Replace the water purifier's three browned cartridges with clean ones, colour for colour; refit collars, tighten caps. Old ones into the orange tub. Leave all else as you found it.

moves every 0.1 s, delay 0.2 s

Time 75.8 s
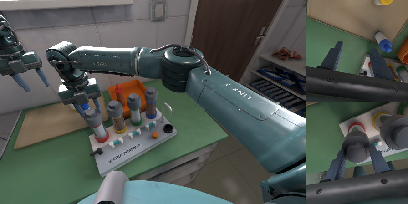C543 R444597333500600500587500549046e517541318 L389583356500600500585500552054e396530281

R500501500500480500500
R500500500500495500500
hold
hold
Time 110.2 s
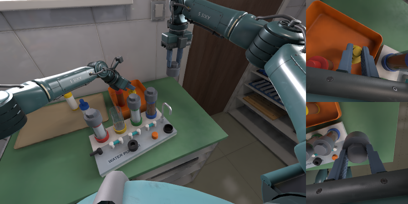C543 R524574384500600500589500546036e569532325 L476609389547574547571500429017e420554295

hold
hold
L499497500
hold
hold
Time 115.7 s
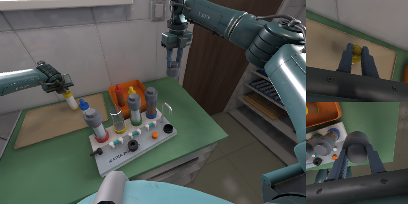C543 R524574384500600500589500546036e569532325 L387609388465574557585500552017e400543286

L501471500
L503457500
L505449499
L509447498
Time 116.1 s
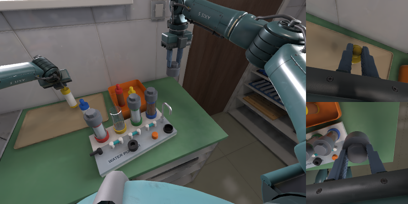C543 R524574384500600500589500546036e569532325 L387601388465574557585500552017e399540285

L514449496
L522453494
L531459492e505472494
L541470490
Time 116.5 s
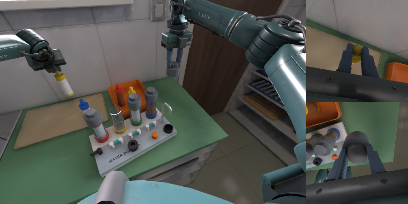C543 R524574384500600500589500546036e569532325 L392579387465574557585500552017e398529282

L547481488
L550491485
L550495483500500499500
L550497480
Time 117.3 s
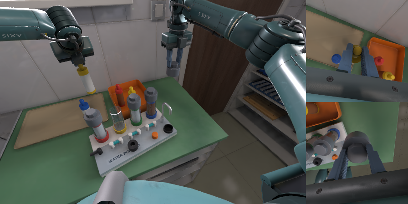C543 R524574384500600500589500546036e569532325 L431566372465574557585500552017e405514281

L541497466
L540497464
L539498464
L533499469
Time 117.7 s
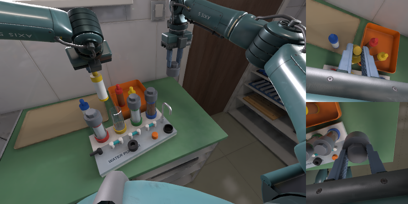C543 R524574384500600500589500546036e569532325 L449565358465574557585500552017e410507281

L525499476
L514499487
hold
hold
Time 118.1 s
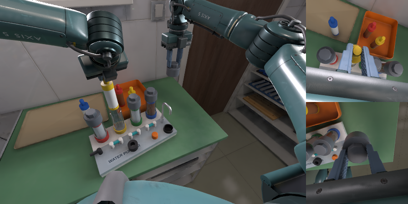C543 R524574384500600500589500546036e569532325 L462565345465574557585500552017e416503281

hold
L499506500
L498512499
L498516499e501503502
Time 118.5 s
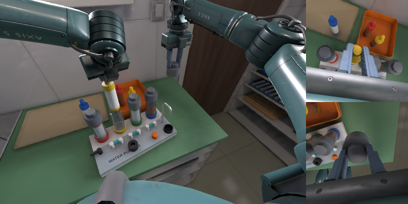C543 R524574384500600500589500546036e569532325 L462565345465575557585500553017e416503281

L500518500
L501525500
L500533500
L499539500
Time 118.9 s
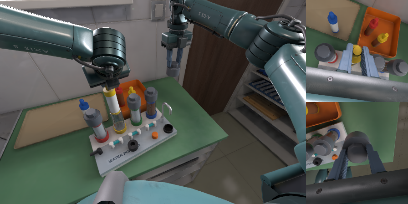C543 R524573384500600500589500546036e569532325 L462572345465574557585500552017e417505282

L500540500
L501537500
L500530500e506514509
L500517500
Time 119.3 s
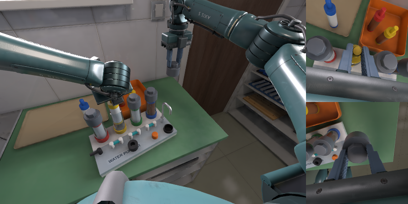C543 R524573384500600500589500546036e569532325 L462589345465575557585500552017e418513288

hold
L500500499
hold
L500501500
L500506500501500500500
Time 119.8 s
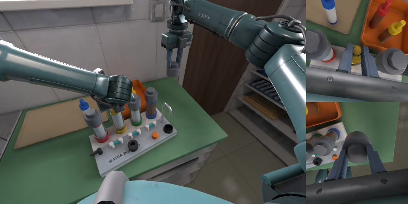C543 R524574384500600500589500546036e569532325 L462595345465575557585500552017e420517290

L500513500
L500515500
L500513500
L500510499
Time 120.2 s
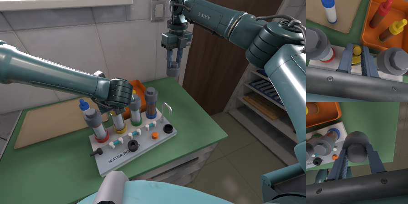C543 R524574384500600500589500546036e569532325 L462598345465574557585499552017e420519291

L500509499
hold
L499508499499500500500
hold
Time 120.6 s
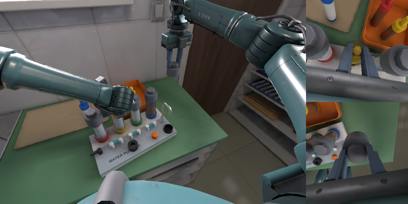C543 R524574384500600500589500546036e569532326 L462602345465574558585499552017e421521292

hold
L499504500
L498501501498500499510
L498501500499500500507
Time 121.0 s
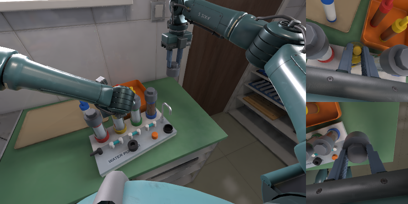C543 R524574384500600500589500546036e569532326 L462602345465573558585500552017e421521292

hold
hold
L501497500499500499500
L501486500498499499500
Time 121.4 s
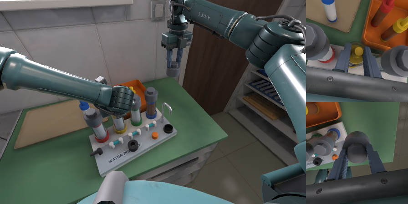C543 R524574384500600500589500546036e569532325 L461602345465574558585500552024e421521292

L503476497497497498500e498484493
L512479484491493494500e501487495
L521489472486489489532e502496499
L528502464484487487500e505503503
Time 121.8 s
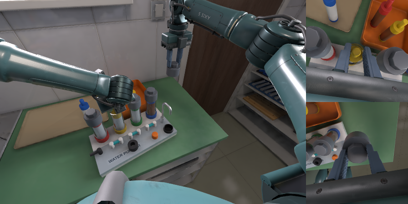C543 R524573384500600500589500546036e569531325 L463595344465577553583500555024e420517291

L531515461484487487500
L528528466485486486500
L521538473486486484500
L514546482487486483500
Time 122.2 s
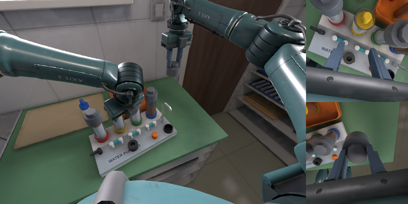C543 R524573384500600500589500546036e569532325 L475598328473592528571500570052e422518291

L509549488488487484500
L505545494490489486500
L502535497493492489500
L500520499497496494500
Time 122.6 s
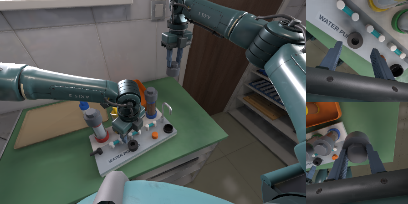C543 R524573384500600500589500546036e569532325 L480617321492600505555500583056e418534294

hold
L500500500500500500500
hold
L500501500
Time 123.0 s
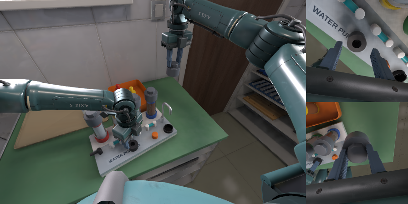C543 R524573384500600500589500546036e569532325 L481624320500600501551500586056e415542294

L500508500
L501517500
L501521500
L500519500
L500511500
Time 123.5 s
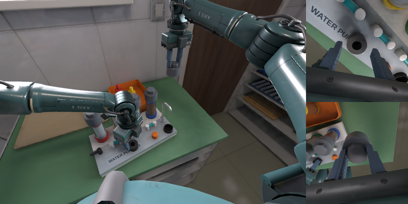C543 R524573384500600500589500546036e569532325 L481628320500600500551500586056e416544294

hold
L500500500
L499500500500500500481
hold
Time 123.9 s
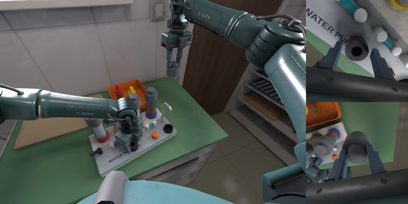C543 R524573384500600500589500546036e569532325 L481633320500600500551500586056e417547294

L500500500
hold
L500497500
L500485500500502500500
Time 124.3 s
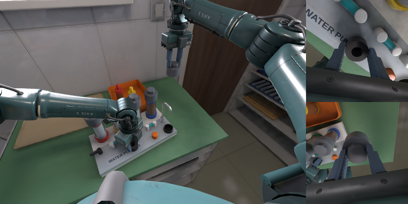C543 R524573384500600500589500546036e569532325 L481633320500600500551500586042e417547294

L500470501500504500493
L498456503500507500504
L495448506499510500500e493469495
L492446511499512500500
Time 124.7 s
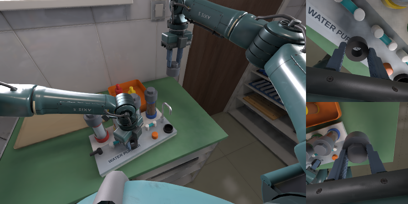C543 R524573384500600500589500546036e569532325 L481627320500600501553500585042e416544294

L488448516500512500500
L482452522500512500500
L477458528500511500500
L474466534500512500500
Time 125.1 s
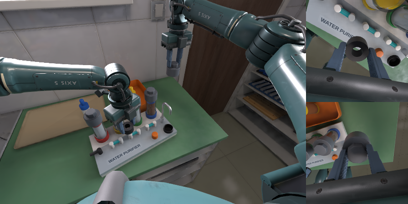C543 R524573384500600500589500546036e569532325 L477604325500600500566500575042e412531291

L472476536500514501500
L478497528500513501500
L486515518501511500500
L493516509501507500500
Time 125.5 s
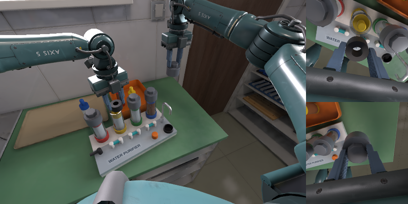C543 R524573384500600500589500546036e569532325 L467589339500600500579500561042e410527289

hold
hold
hold
L500506500
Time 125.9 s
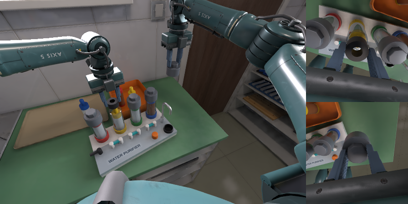C543 R524573384500600500589500546036e569532325 L463593344500600500585500553042e410531290

L500512500
L500516500
L500516500
L500516500
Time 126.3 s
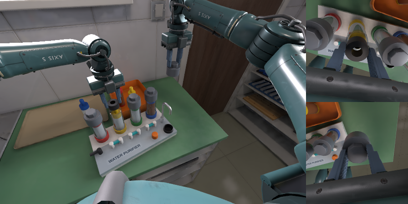C543 R524573384500600500589500546036e569532325 L463596344500600500585500553042e410532290

L500515500
L500509500
hold
hold
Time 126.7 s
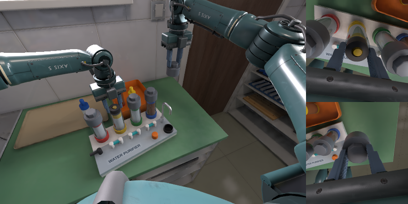C543 R524573384500600500589500546036e569532325 L463603344500600500585500553042e410535291

L500501500499500500512
hold
L500500500
hold
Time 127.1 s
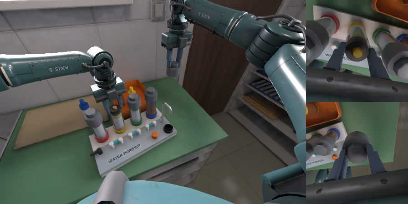C543 R524573384500600500589500546036e569532325 L463603344500600500585500553047e410536291

R494500496500499500500 L499492500
R484500490500496500500 L499480500
R472500483500493500500 L491470502
R463501477500490500500 L476466505
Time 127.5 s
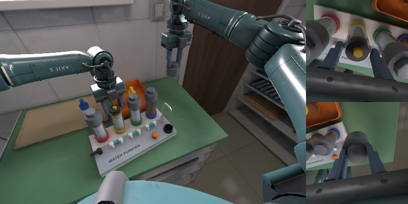C543 R523574384500600500589500546036e569532325 L463602344500600499585500553054e410535291

R458501473500489500500 L463471507
R457501472499489500500 L455479509
R457501472499489500500 L451487510
R457501473500488500500 L449491510
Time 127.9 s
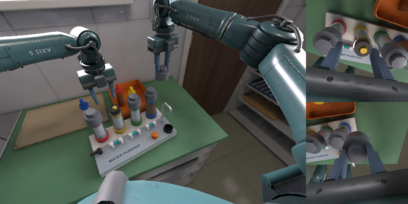C543 R509574374500600501582499558036e565532326 L454589346500600500585500553054e406530288

R456501473500488501500 L449494510
R457501473500489501500 L449495510
R457503473500489500500 L449496511
R457505473500488500500 L449496510
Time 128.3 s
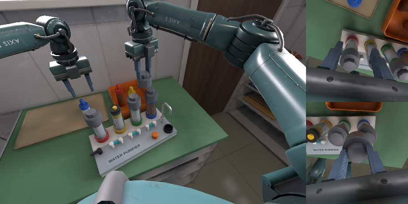C543 R490574363500600500570500571036e555532327 L432585351500600500585500553054e399529283

R459510473500487500500 L454496509
R461515474500486500500 L462497508
R468521480500487500500 L475498505
R480524488500489500500 L489499502
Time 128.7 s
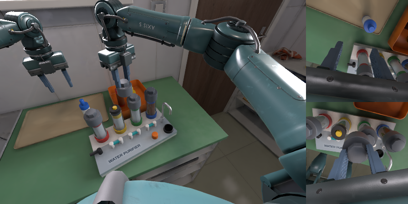C543 R472577351500600500557500582036e542532325 L411583355501600499585500552054e396531281

R491520494500493501500
R497510498
hold
hold
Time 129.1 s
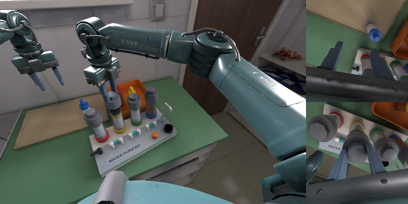C543 R462586345500600500543500590036e534537324 L404582356500600499585500552054e397531282

hold
R501507500
R501514501500500499500
R500516501
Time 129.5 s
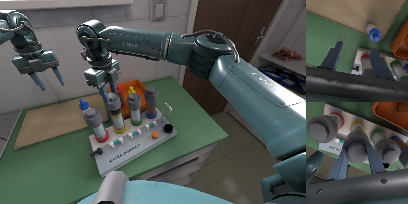C543 R462587344499600500542500591036e534537324 L404582357500600500585500552054e397531282

R500513500
R500512499
R500510500
R500506500
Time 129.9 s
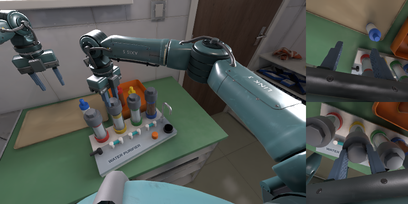C543 R462593345500600500542500591036e534540324 L404582357500600500585500552054e397531282

hold
hold
R500502501499523500500
R500502501499546500500
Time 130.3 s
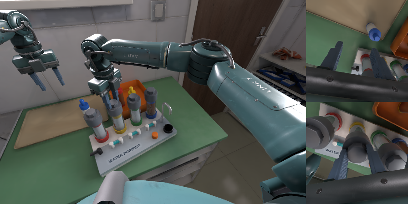C543 R462595345500600500542500591036e534541325 L404582357500600500585500553054e397531282

R500502500500555500500
R500502500500556500500
R499502500499556500500
R499502500500556500500
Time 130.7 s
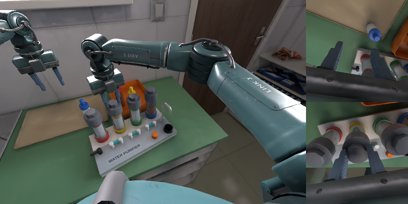C543 R462595345500600500588499548036e534541325 L404582357500600500585500553054e397531282

R499502500500557500500
R498502500500557500500
R498502500500556500500
R497502500500556500500e499495499
